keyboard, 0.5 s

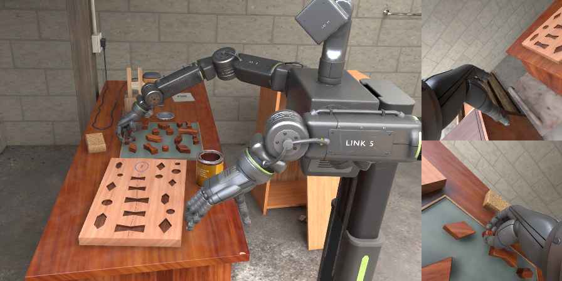R -288 691 1388, 0 100 0, -100 0 -8, 12, tips 13 28 104, 20 52 105, 6 53 105, -8 34 55, -18 33 49. L 33 448 595, 0 100 0, 100 0 1, 81, tips 13 10 103, 18 -89 104, 3 -90 105, -11 -90 102, -24 -88 86. Base. Camera 720, 2 44 90, 100 -4 0

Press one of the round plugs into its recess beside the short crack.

R> d33 r48 s27 x12 ring 0 0 -2 little 0 0 -3
